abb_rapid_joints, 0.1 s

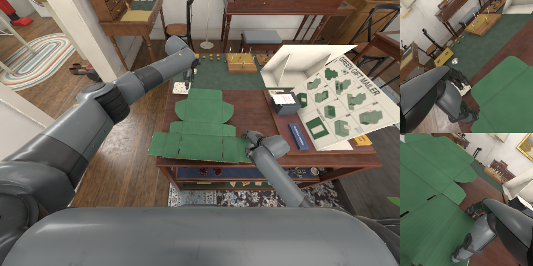R joints -17 32 -22 119 7 -56 34, 447 -241 821, -1 8 -100, 100 0 -1, 93, tips 17 -8 123, 29 102 124, 6 102 124, -18 102 121. L joints 71 22 -64 50 59 -61 34, 752 60 973, -17 2 -99, -97 17 17, 62, tips 17 -7 124, 27 -86 125, 6 -86 125, -16 -87 121. Torso joints 723. Base. Head 0 58. Camera 118 1 1468, 53 0 -85, 0 -100 0
T_ROB_R: MoveAbsJ [-16.7,32.3,-21.8,119.2,7.2,-56.4,33.8], vmax, fine, tool0;
T_ROB_R: g_MoveTo 93.0;
T_ROB_R: Set_thumb [17.0,-7.8,123.1];
T_ROB_R: Set_index [28.6,101.7,124.5];
T_ROB_R: Set_middle [5.6,101.8,124.2];
T_ROB_R: Set_ring [-17.5,101.9,121.2];
T_ROB_L: MoveAbsJ [71.5,21.9,-64.1,50.0,59.0,-61.1,34.5], vmax, fine, tool0;
T_ROB_L: g_MoveTo 62.4;
T_ROB_L: Set_thumb [16.6,-7.1,123.7];
T_ROB_L: Set_index [27.1,-86.0,125.0];
T_ROB_L: Set_middle [5.6,-86.1,124.8];
T_ROB_L: Set_ring [-16.1,-86.5,121.2];
Set_torso [722.9];
Set_base [0.0,0.0,0.0];
Set_head [0.1,57.9];

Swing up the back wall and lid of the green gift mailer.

T_ROB_R: MoveAbsJ [-16.5,31.5,-22.5,116.7,6.4,-54.3,33.6], vmax, fine, tool0;
T_ROB_R: Set_thumb [17.1,-8.1,123.1];
T_ROB_R: Set_index [28.7,100.9,124.5];
T_ROB_R: Set_middle [5.6,101.4,124.5];
T_ROB_R: Set_ring [-17.9,102.0,121.2];
T_ROB_L: MoveAbsJ [71.6,21.5,-64.2,49.3,59.0,-60.8,34.3], vmax, fine, tool0;
T_ROB_L: g_MoveTo 62.5;
T_ROB_L: Set_thumb [16.8,-7.6,123.7];
T_ROB_L: Set_index [26.9,-86.2,125.0];
T_ROB_L: Set_middle [5.6,-86.3,124.8];
T_ROB_L: Set_ring [-16.1,-86.1,121.2];
Set_base [0.1,0.0,0.0];
